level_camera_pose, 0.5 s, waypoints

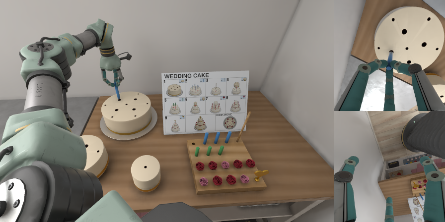R 503 248 -52, 0 100 0, -74 0 67, 142, tips 0 -82 147, 71 41 147, -71 41 147. L -254 398 686, -2 100 7, 89 5 -45, 8, tips 0 11 146, 11 -6 146, -11 -6 146. Base. Head 42 40. Camera 606, 0 64 77, 100 0 0
R626562237500600500426500567142t500500500i500500500m500500500 L436599421498600507589505455008t500500500i500500500m500500500 B500500500 E500500

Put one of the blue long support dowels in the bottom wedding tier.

L437610421498600506589505455000t500488494i484509490m516509490 E499500
